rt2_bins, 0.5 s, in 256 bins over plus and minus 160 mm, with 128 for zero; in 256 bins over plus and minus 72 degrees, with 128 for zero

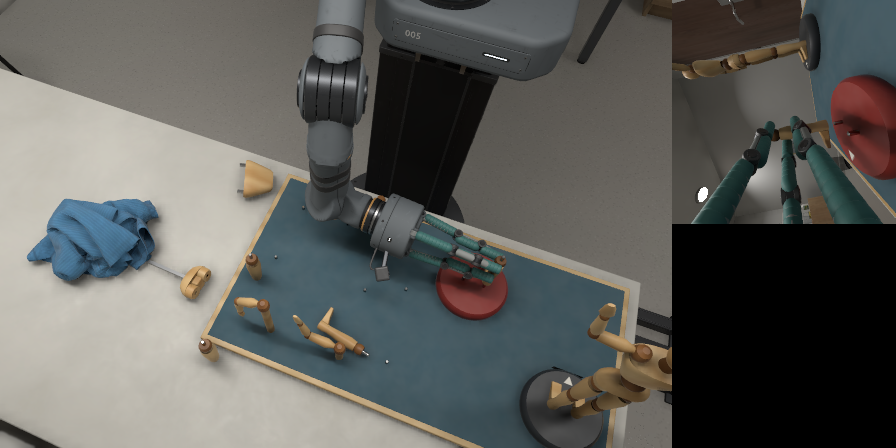R 376 212 129, 7 100 -2, 50 -6 -86, 29. Base. Camera 798 92 891, -46 -17 -87, -37 93 1

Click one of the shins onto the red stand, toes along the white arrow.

0 126 128 121 128 126 124 255 128 128 128
